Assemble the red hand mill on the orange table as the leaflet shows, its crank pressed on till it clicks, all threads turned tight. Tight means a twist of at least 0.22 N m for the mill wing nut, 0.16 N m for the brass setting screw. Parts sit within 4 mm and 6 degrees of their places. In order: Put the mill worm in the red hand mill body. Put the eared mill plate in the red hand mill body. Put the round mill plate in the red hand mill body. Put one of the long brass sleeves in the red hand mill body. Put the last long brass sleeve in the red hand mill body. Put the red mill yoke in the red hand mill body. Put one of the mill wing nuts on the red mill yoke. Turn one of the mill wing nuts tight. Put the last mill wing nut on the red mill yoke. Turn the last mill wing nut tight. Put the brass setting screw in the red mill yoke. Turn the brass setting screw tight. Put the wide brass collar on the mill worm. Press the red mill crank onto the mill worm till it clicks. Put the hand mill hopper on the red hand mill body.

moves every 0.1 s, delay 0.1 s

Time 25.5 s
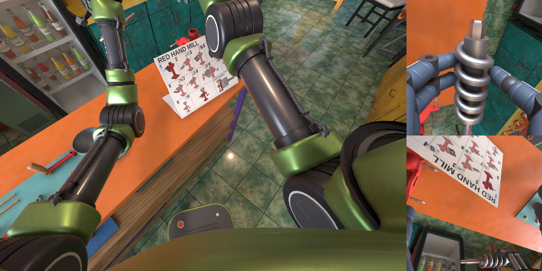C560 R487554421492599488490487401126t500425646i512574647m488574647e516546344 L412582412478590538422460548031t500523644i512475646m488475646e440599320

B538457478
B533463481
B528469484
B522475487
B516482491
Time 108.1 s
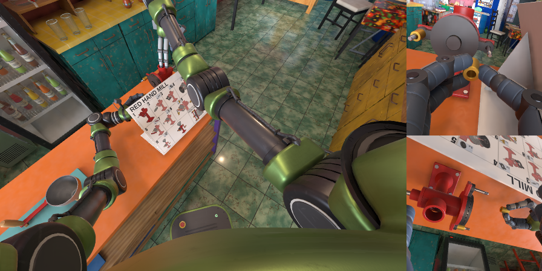C560 R462609419494599489487489401126t500425646i512574647m488574647e504583337 L429652397558500582580482443005t500512645i512490646m488488646e420638285

L523501512497502495500
hold
hold
hold
hold
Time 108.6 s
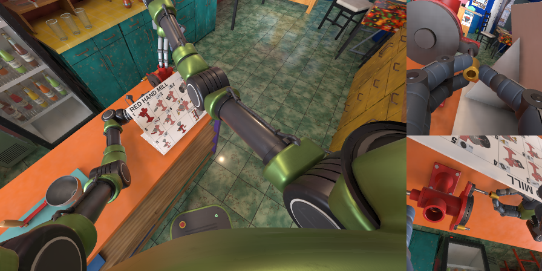C560 R462609419494599489487489401126t500425646i512574647m488574647e504583337 L437653401560500580578474442005t500512645i512490646m488488646e422636288

hold
hold
L500498499
hold
hold
L501499498
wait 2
L502499500500498500500
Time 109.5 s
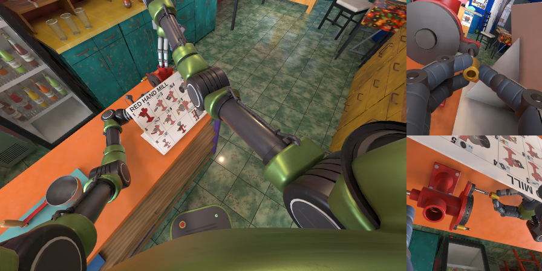C560 R462609419494599489487489401126t500425646i512574647m488574647e504583337 L437653401559500580578474442005t500512645i512490646m488488646e421636288

L503500501499496501500
L504500502499496501500
L505499503
L505498504
L505499505
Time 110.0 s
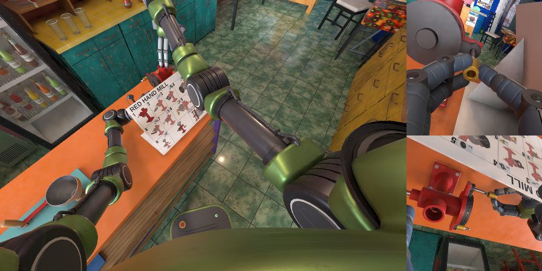C560 R462609419494599489487489401126t500425646i512574647m488574647e504583337 L438653403556501583580474446005t500512645i512490646m488488646e423637287

L504499503
hold
hold
hold
L506498505
L510499511
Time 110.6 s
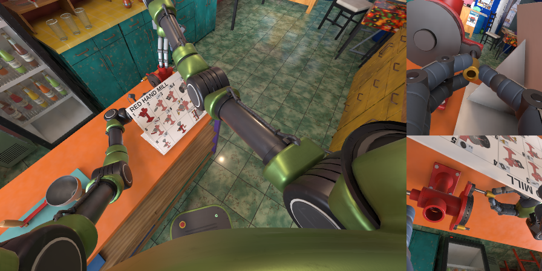C560 R462609419494599489487489401126t500425646i512574647m488574647e504583337 L439653404556501583580474446005t500512645i512490646m488488646e423636288

L514499516
L514499517
L512498514
L509498509
L506498504
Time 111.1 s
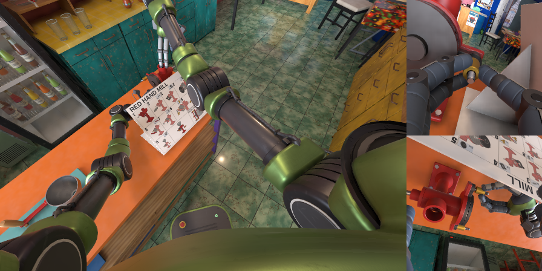C560 R462609419494599489487489401126t500425646i512574647m488574647e504583337 L444653411556501583580474446005t500512645i512490646m488488646e424631295

L503498501
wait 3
Lt500489495i500509496m500510496
Lt500496499i500503499m500503499
Lt500501500i500499500m500499500
Lt500502500i500498500m500498500
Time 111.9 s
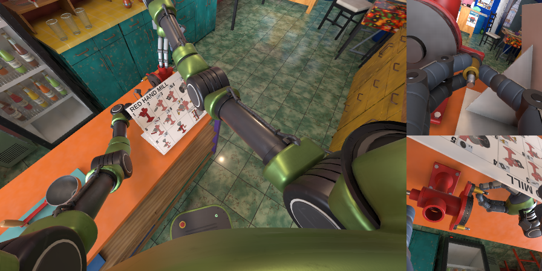C560 R462609419494599489487489401126t500425646i512574647m488574647e504583337 L444653411556501583580474446008t500512645i512488646m488487646e424630296

Lt500503500i500497500m500497500
Lt500504500i500496500m500496500
Lt500511500i500490500m500490500
Lt500509500
Lm500495500
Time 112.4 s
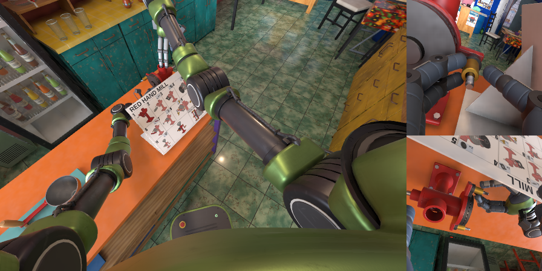C560 R462609419494599489487489401126t500425646i512574647m488574647e504583337 L444653411556501583580474446026t500522646i512480646m488478647e424630296

hold
hold
hold
hold
hold
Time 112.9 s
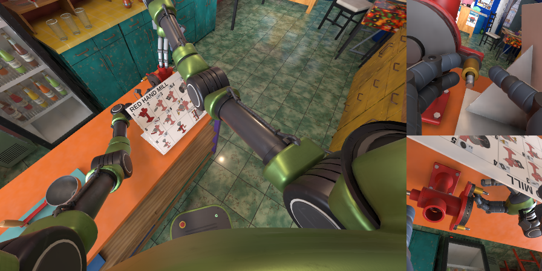C560 R462609419494599489487489401126t500425646i512574647m488574647e504583337 L444653411556501583580474446030t500524646i512478646m488477647e424630296

hold
hold
hold
hold
hold
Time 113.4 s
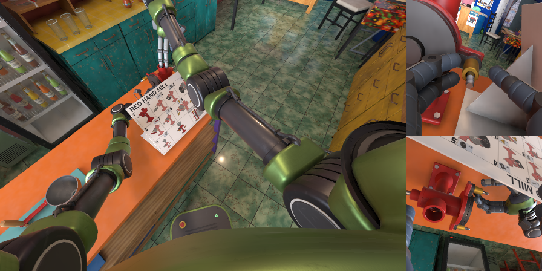C560 R462609419494599489487489401126t500425646i512574647m488574647e504583337 L444653411556501583580474446030t500524646i512478646m488477647e424630296

hold
hold
hold
hold
hold
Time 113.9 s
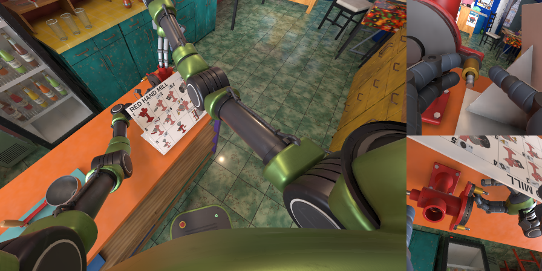C560 R462609419494599489487489401126t500425646i512574647m488574647e504583337 L444653411556501583580474446030t500524646i512478646m488477647e424630296

hold
hold
hold
hold
hold
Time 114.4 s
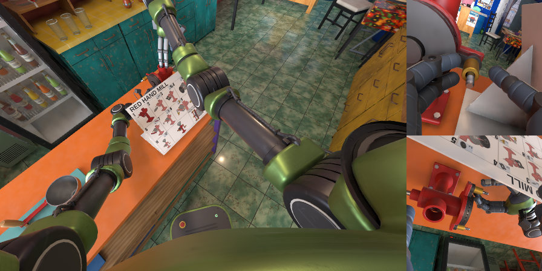C560 R462609419494599489487489401126t500425646i512574647m488574647e504583337 L444653411556501583580474446030t500524646i512478646m488477647e424630296

hold
hold
hold
hold
hold
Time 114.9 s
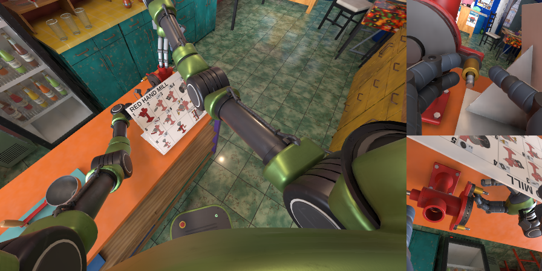C560 R462609419494599489487489401126t500425646i512574647m488574647e504583337 L444653411556501583580474446030t500524646i512478646m488477647e424630296

hold
hold
hold
hold
hold
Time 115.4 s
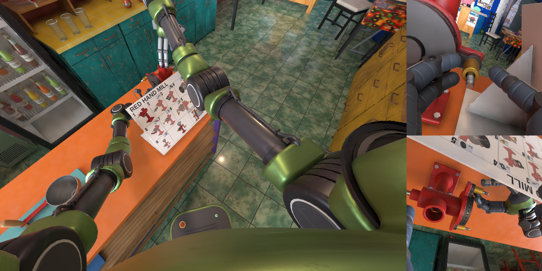C560 R462609419494599489487489401126t500425646i512574647m488574647e504583337 L444653411556501583580474446030t500524646i512478646m488477647e424630296

hold
hold
hold
hold
hold
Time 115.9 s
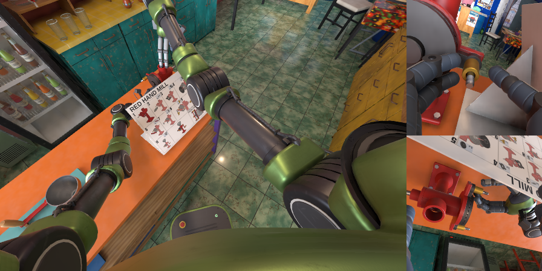C560 R462609419494599489487489401126t500425646i512574647m488574647e504583337 L444653411556501583580474446030t500524646i512478646m488477647e424630296

hold
hold
hold
hold
hold
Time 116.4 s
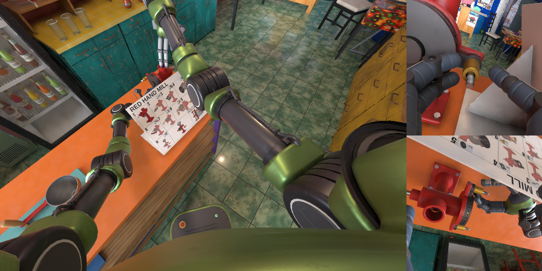C560 R462609419494599489487489401126t500425646i512574647m488574647e504583337 L444653411556501583580474446030t500524646i512478646m488477647e424630296

hold
hold
hold
hold
hold
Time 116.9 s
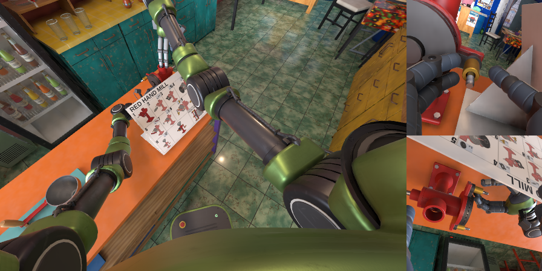C560 R462609419494599489487489401126t500425646i512574647m488574647e504583337 L444653411556501583580474446030t500524646i512478646m488477647e424630296

hold
hold
L492497490i500499500
L481495481
L464490473498499499500
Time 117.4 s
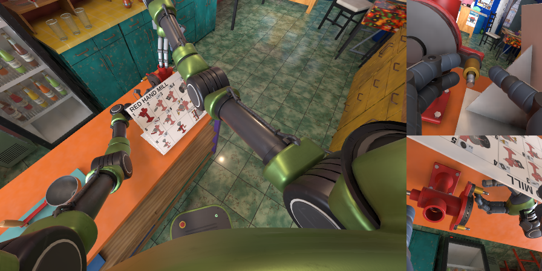C560 R462609419494599489487489401126t500425646i512574647m488574647e504583337 L442653409556501583580474446030t500524646i512477646m488477647e423632293

L450484471495499499500
L439481469493498500500
L433480467491497501500
L431483464489496502500
L430484462488495502500
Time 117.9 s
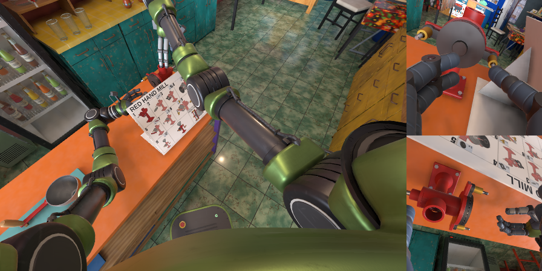C560 R462609419494599489487489401126t500425646i512574647m488574647e504583337 L416646396553510584582469452030t500524646i512477646m488477647e415637283

L431487459487493502500
L432489457486492502500
L434492454485490502500
L436493452485489502500
L438496450484488501500
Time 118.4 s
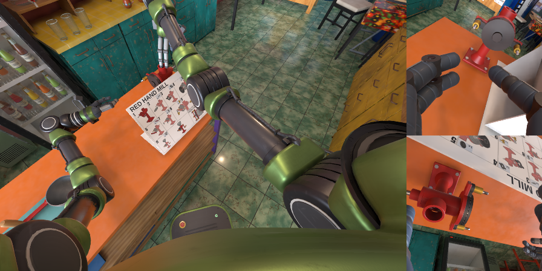C560 R462609419494599489487489401126t500425646i512574647m488574647e504583337 L386643379542530586588463470030t500524646i512477646m488477647e407640273

L440497448483486500500
L441499446482485500500
L443500444482483499500
L445502442482482498500
L448503440483481497500
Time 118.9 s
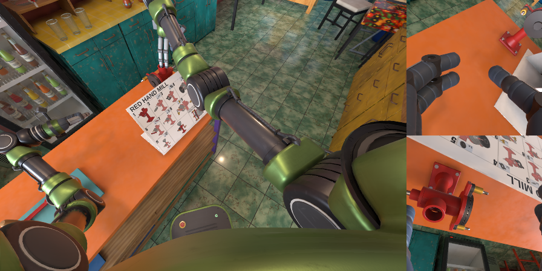C560 R462609419494599489487489401126t500425646i512574647m488574647e504583337 L360643356523551583591459500030t500524646i512477646m488477647e401641262

L450503438483480496500
L452503437483478496500
L454504435483477495500
L456505434484475494500
L459506432485474493500
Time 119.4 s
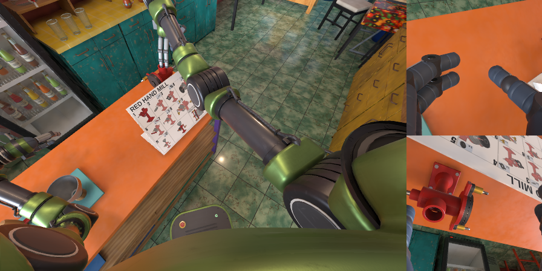C560 R462609419494599489487489401126t500425646i512574647m488574647e504583338 L338646329502570571582457539030t500524646i512477646m488477647e398643252

L461506431486473492500
L464507429486472492500
L466507428487471491500
L469508427487470491500
L471508426488470491500
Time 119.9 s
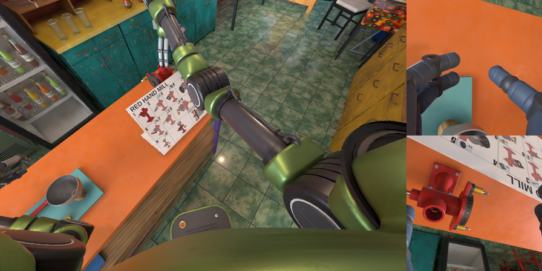C560 R462609419494599489487489401126t500425646i512574647m488574647e504582338 L321650299486584553552460576030t500524646i512477646m488477647e398644242

L474509425489469491500
L476510424490468491500
L478511423491467491500
L480512423492467491500
L483512423492467492500
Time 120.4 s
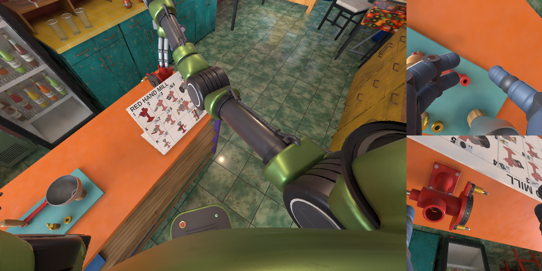C560 R462609419494599489487489401126t500425646i512574647m488574647e504582338 L310655266479592532505469595030t500524646i512477646m488477647e399645233

L486514422492467492500
L488515422492467493500
L491516422493468493500
L494518422492468494500
L496519421492469494500
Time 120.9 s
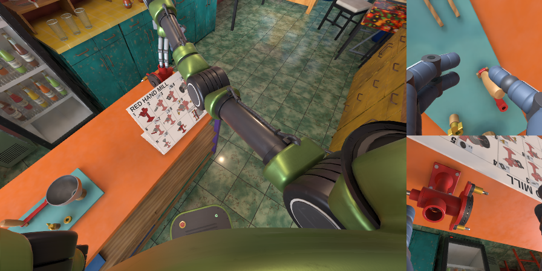C560 R462609419494599489487489401126t500425646i512574647m488574647e504582338 L304662233479597511457481588030t500524646i512477646m488477647e401646226

L499522422491470494500
L501523423491472495500
L504526429491475495500
L505527436491478496500
L506527452493484496500
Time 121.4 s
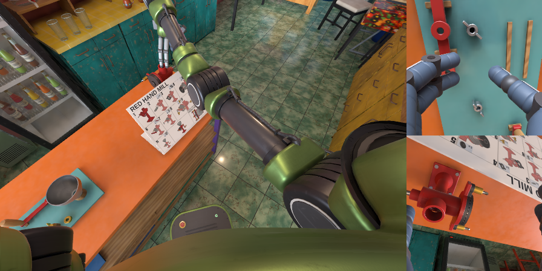C560 R462609419494599489487489401126t500425646i512574647m488574647e504582338 L304672201487599492425495566030t500524646i512477646m488477647e402646220

L505523468494490498500
L503516483
L502508493498498500500
hold
hold
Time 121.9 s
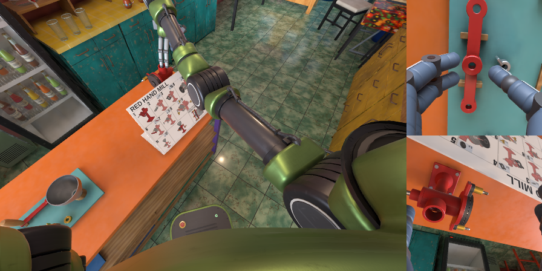C560 R462609419494599489487489401126t500425646i512574647m488574647e504582338 L305679193490599486419500559030t500524646i512477646m488477647e403646219

hold
hold
hold
hold
hold
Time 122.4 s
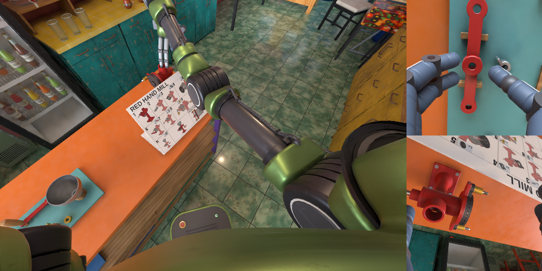C560 R462609419494599489487489401126t500425646i512574647m488574647e504582338 L305679193490598486419500559030t500524646i512477646m488477647e403646219

hold
hold
hold
hold
hold
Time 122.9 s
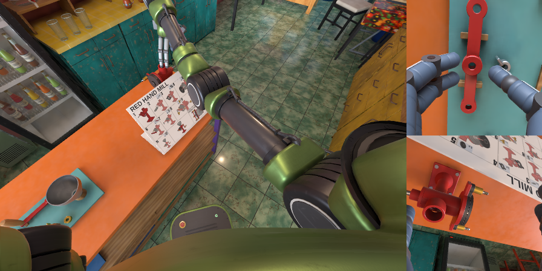C560 R462609419494599489487489401126t500425646i512574647m488574647e504582338 L305679193490598486419500559030t500524646i512477646m488477647e403646219

hold
hold
hold
hold
hold
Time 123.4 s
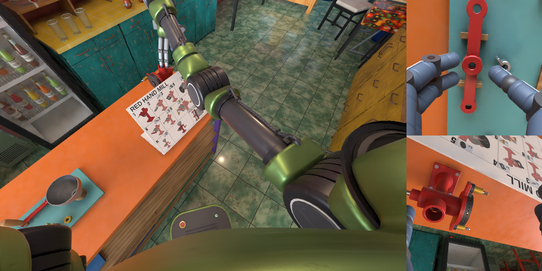C560 R462609419494599489487489401126t500425646i512574647m488574647e504582338 L305679193490598486419500559030t500524646i512477646m488477647e403646219

hold
hold
hold
L502504499
L502510500
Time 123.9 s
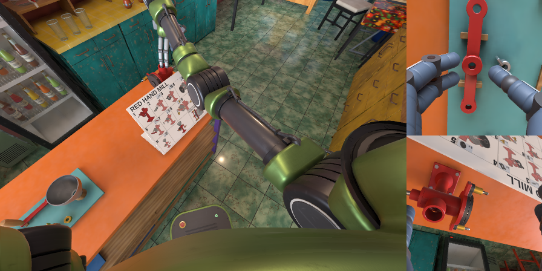C560 R462609419494599489487489401126t500425646i512574647m488574647e504582338 L305679193490598486419500559030t500524646i512477646m488477647e403646219

L502515500
L501516500
L501514500
L501511500
hold
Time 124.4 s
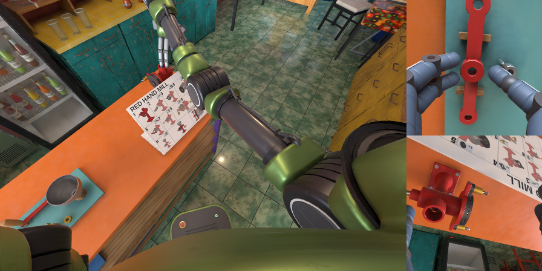C560 R462609419494599489487489401126t500425646i512574647m488574647e504582338 L305686193490599486419500559030t500524646i512477646m488477647e405647220

L501503499500500500500
hold
hold
hold
hold
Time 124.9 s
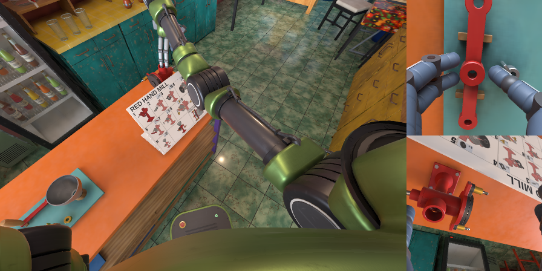C560 R462609419494599489487489401126t500425646i512574647m488574647e504582338 L305687193490599486419500559030t500524646i512477646m488477647e405647220

hold
hold
Lt500496500i500504500m500504500
Lt500495500m500505500
Lt500495500i500505500m500505500
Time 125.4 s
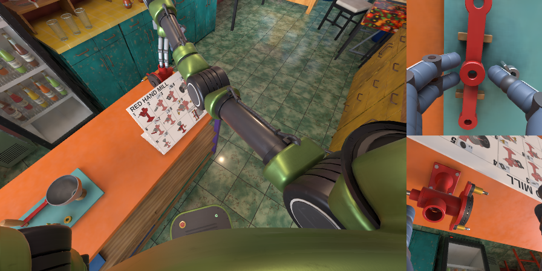C560 R462609419494599489487489401126t500425646i512574647m488574647e504582338 L305687193490599486419500559025t500521646i512479646m488480647e405647220

Lt500495500i500505500m500505500
Lt500495500i500505500m500505500
Lt500500499i500505500m500501500
Lt500490496i500506498m500507497
Lt500473486i500520491m500521491
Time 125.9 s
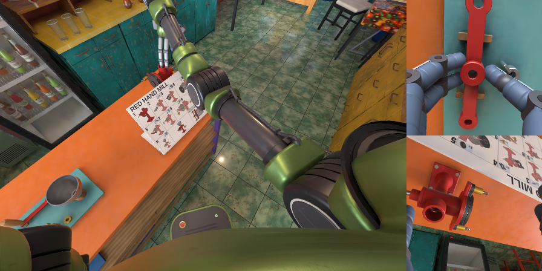C560 R462609419494599489487489401126t500425646i512574647m488574647e504582338 L305687193490599486419500559018t500519645i512484647m488483647e405647220

Lt500459473i500531483m500532483
Lt500458469i500534480m500536479
Lt500460471i500535480
Lt500466478i500529484m500536481
Lt500471483i500525487m500532484
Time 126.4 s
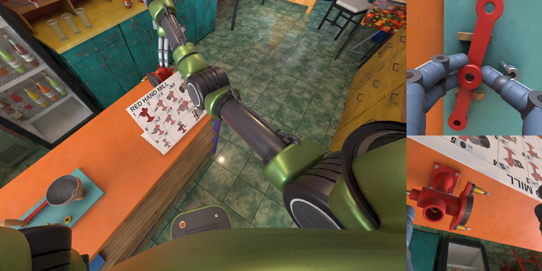C560 R462609419494599489487489401126t500425646i512574647m488574647e504582338 L305687193490599486419500559013t500514642i512486646m488482646e405647220

Lt500473486i500523489m500530486
hold
hold
hold
hold
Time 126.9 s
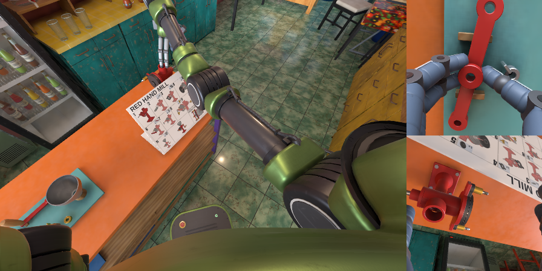C560 R462609419494599489487489401126t500425646i512574647m488574647e504582338 L305687193490599486419500559013t500514643i512486646m488482647e405647220

hold
hold
hold
hold
hold
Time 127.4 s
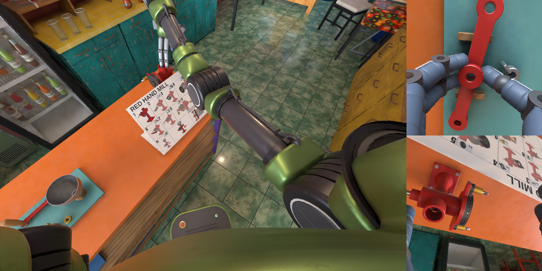C560 R462609419494599489487489401126t500425646i512574647m488574647e504582338 L305687193490599486419500559013t500514643i512486646m488482647e405647220

hold
hold
hold
hold
hold
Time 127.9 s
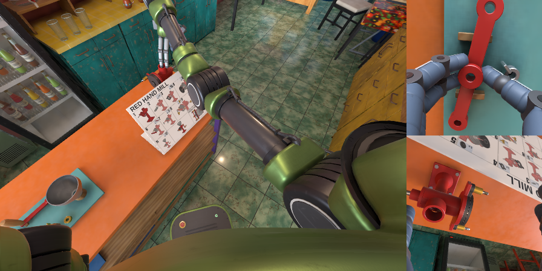C560 R462609419494599489487489401126t500425646i512574647m488574647e504582338 L305687193490599486419500559013t500514643i512486646m488482647e405647220

Lt500473486i500523488m500530485
hold
hold
hold
hold
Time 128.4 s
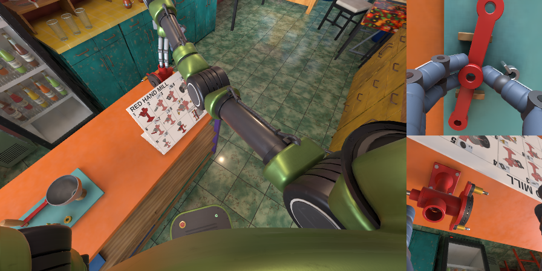C560 R462609419494599489487489401126t500425646i512574647m488574647e504582338 L305687193490599486419500559013t500515643i512486646m488482646e405647220

hold
hold
hold
L499488504501500500500
L496479511502500501500
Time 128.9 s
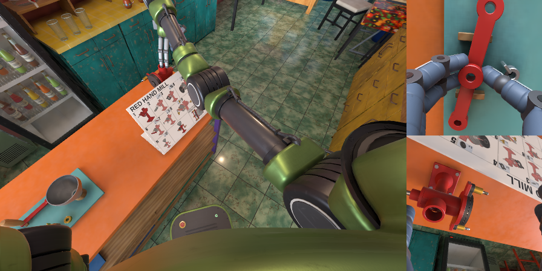C560 R462609419494599489487489401126t500425646i512574647m488574647e504582338 L305686193490599487419500559013t500515643i512486645m488482647e405647220

L489475528504502501500
L482478546507504502500
L477482561509506502500t500469483i500526486m500534481
L476486570511507502500t500465479i500529484m500537479
L479489574511509502500t500462475i500532481m500540476
